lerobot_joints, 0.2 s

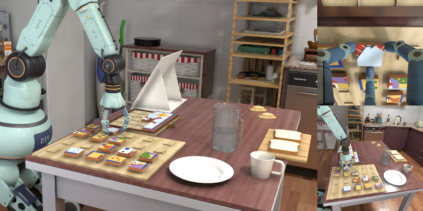R joints 7 14 126 3 29 31, 349 -44 29, -1 0 -100, 77 -64 -1, 58, tips 0 -37 146, 32 19 146, -32 18 147. Torso joints 176. Base. Camera 852 -1445 527, -22 94 -26, 97 23 4
{"j1.pos": 6.7, "j2.pos": 14.1, "j3.pos": 126.3, "j4.pos": 2.6, "j5.pos": 29.4, "j6.pos": 30.7, "grip.pos": 41, "thumb_x.pos": 0.0, "thumb_y.pos": -37.0, "thumb_z.pos": 146.4, "index_x.pos": 32.4, "index_y.pos": 18.6, "index_z.pos": 146.4, "middle_x.pos": -31.8, "middle_y.pos": 18.2, "middle_z.pos": 146.7, "t1.pos": 175.7, "forward.pos": 0.0, "left.pos": 0.0, "turn_left.pos": 0.0}

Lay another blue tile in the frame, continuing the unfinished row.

{"j1.pos": 6.7, "j2.pos": 14.0, "j3.pos": 126.3, "j4.pos": 2.6, "j5.pos": 29.3, "j6.pos": 30.7, "grip.pos": 27, "thumb_x.pos": 0.0, "thumb_y.pos": -31.1, "thumb_z.pos": 145.5, "index_x.pos": 24.4, "index_y.pos": 13.6, "index_z.pos": 144.4, "middle_x.pos": -22.8, "middle_y.pos": 13.2, "middle_z.pos": 144.7, "t1.pos": 175.7, "forward.pos": 0.0, "left.pos": 0.0, "turn_left.pos": 0.0}
